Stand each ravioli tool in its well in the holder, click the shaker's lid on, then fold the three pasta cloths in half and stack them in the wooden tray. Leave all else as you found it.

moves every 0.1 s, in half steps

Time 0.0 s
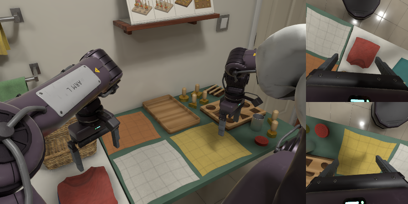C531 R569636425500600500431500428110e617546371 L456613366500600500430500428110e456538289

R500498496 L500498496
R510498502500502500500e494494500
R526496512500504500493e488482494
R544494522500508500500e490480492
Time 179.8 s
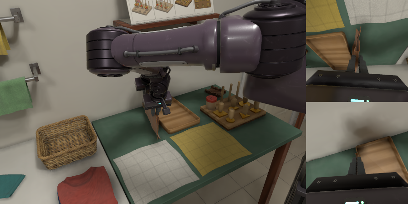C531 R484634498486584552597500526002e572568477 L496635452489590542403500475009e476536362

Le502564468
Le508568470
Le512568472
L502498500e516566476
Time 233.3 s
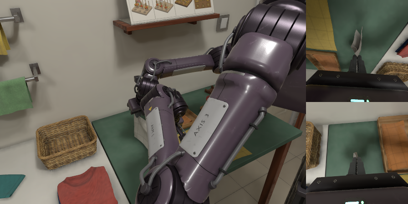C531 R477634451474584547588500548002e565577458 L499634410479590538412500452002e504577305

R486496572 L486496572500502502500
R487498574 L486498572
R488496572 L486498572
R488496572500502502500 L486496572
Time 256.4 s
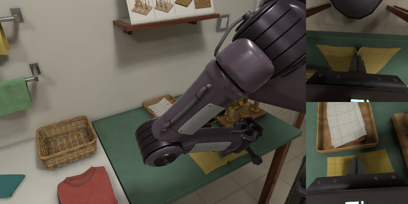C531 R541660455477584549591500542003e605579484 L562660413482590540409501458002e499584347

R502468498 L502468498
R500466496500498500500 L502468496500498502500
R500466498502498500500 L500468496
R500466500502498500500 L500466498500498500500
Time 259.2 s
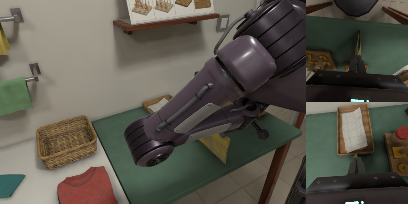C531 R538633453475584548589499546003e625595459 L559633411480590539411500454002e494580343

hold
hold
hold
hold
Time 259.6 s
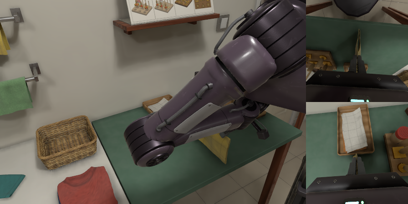C531 R538633453475584548589499546003e625595459 L559633411480590539411500454002e494580343

hold
hold
hold
hold
R488500492 L488500492
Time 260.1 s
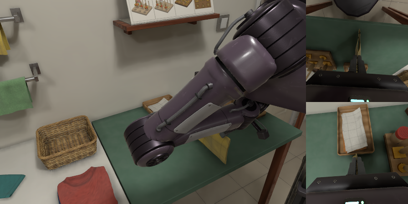C531 R538633453475584548589499546003e626595459 L559633411480590539411500454002e494580343

R472500486 L474498484
R456498478 L458498476e476474462
R444496472 L446498472500498502500e474468448
R438496470502500502500 L440498470e483466424
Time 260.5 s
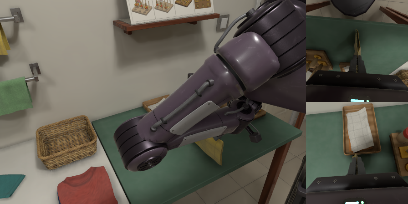C531 R529633448476584548589499546003e616598456 L550633406479590538411500454002e489575334

R440496472 L440496472e497472404
R444496478 L446496478e521488392
R448496486 L450498488502500500500e549504388
R456498500 L458498500e571518400
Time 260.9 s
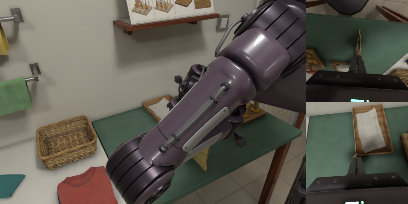C531 R515632444475584549589499546003e602598453 L538633402480590539411500453002e494572312

R464498510 L466498510
R468500516 L468498516
R468500520 L468500520
R464498524 L462500524
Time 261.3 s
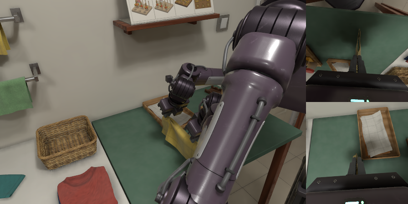C531 R507633447475584549589499546003e595595455 L530633405480590539411500454002e513579298

R462498528 L460498530
R460498540 L458500538
R460498552 L456500550
R460498562 L460500560
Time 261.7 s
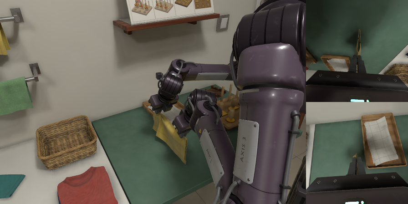C531 R499633453475584549589499546003e588591460 L521633411480590539411500454002e537591302

R462500568 L464498568
R464500570 L464498570
R466498568 L466498568
R466496566 L466498568
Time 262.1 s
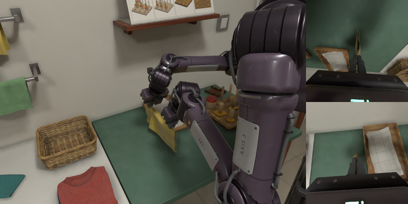C531 R489633470475584549589499546003e581583469 L511633428479590539412500453002e542599320

R466498568 L466498568
R466498568 L466498568
R466498566 L466498566
R476498566 L474498564
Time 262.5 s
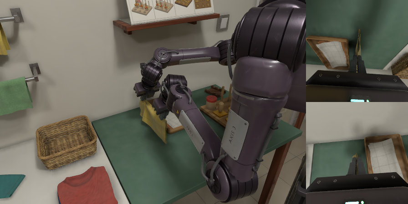C531 R480633485475584549589499546003e576574475 L502633443480590539412500453002e539601337

R486498564 L486498564
R498498560 L498500560
R506500556 L508500558
R516502550500498502500 L516500550
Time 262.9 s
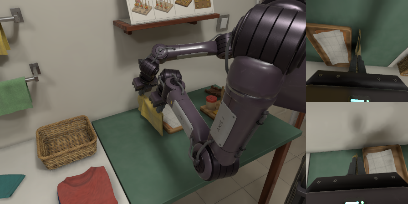C531 R478633498475584549589500546003e576569479 L500634456479590539412500453002e533600350

R524502542 L524502540500500502500
R532502532498500504500 L534504532
R540504522498500504500 L540504524502498502500
R542506518498500504500 L542506518502498502500
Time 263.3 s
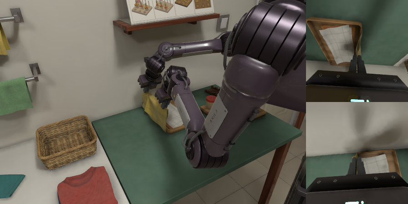C531 R485635508473584547588502547003e584569485 L507635466478590539412499453002e530598355

R540506518498500504500 L540506516
R538508518498498504500 L538508518500500502500
R534510516498498504500 L536512516500500504500
R532514514498500506500 L534512514502500504500
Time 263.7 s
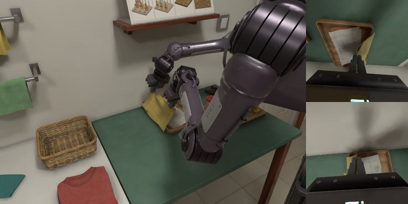C531 R493637512470584546588506547003e593569489 L516637470476589539412497453002e527597358

R530514512498500506500 L532514512502498502500
R530514512498498506500 L532514512502498502500
R530516512498498506500 L530516512502500504500
R528520510498500506500 L528518510500500504500
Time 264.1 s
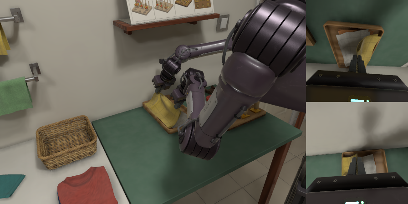C531 R500641515465583544587511548003e602568492 L523641474473588540413495452002e526595362

R524520510496500506500 L526520510500500504500
R522522510496498506500 L524522510502500504500
R520522508498498506500 L522522508502498504500
R522524508498500506500 L522524508
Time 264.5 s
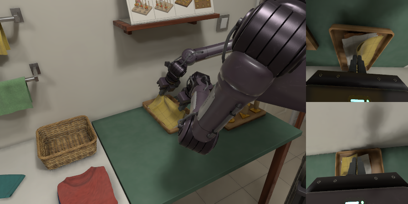C531 R504645518462583542586515548003e608568493 L527645476471587540413493451002e526594366

R520526506498500506500 L522526506502500502500
R518526508498498504500 L520526506502500502500
R516526506498498504500 L516526506
R514524504 L512522504500500502500
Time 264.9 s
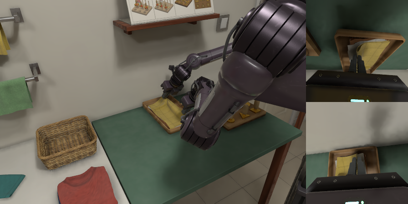C531 R509652520458582539585520548003e612568493 L532652479469586540413492451002e528593369

R510518502500500502500 L512516502
R506506500 L506508500
hold
R500498496 L502498496
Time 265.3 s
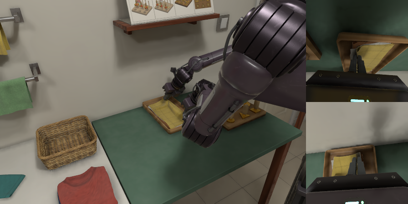C531 R510655521458582539585521548003e613569493 L533655479468586540413491451002e529593371

hold
hold
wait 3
R500496498 L500496496
hold
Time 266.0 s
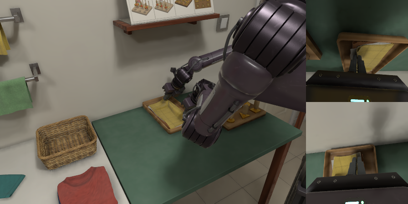C531 R510655521458582539585521548003e613569493 L534655479468586540413491451002e529593370

hold
R500498498500500500537 L500500498500500500538
hold
hold
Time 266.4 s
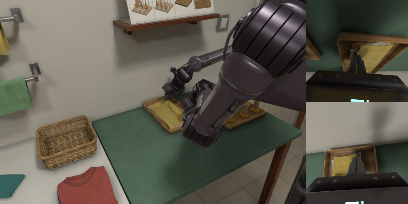C531 R510655521458582539585521548003e613569493 L533655479468586540413491451002e529593370

hold
hold
hold
hold
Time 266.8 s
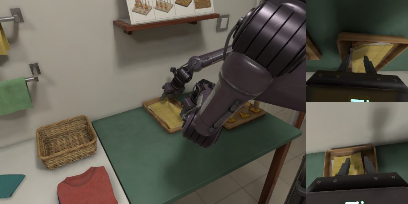C531 R510655521458582539585521548040e613569493 L533655479468586540413491451040e529593370

hold
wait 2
R502488496 L500486496502500500500
R502476494500500498500 L502474494
R504462488502500496500 L502464486502500498500
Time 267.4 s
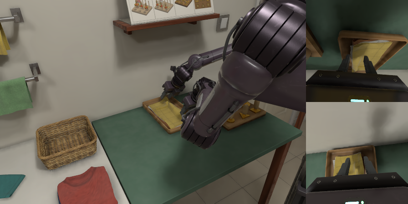C531 R510651520459582539585520548040e613568493 L534651479469586541413492451040e528593370

R504454478502502494504 L502458476502500496504
R506452466504502490500 L504454464502500496500
R506454456506502490505 L504456456502502496505
R508462448506502488500 L504462448502502496500
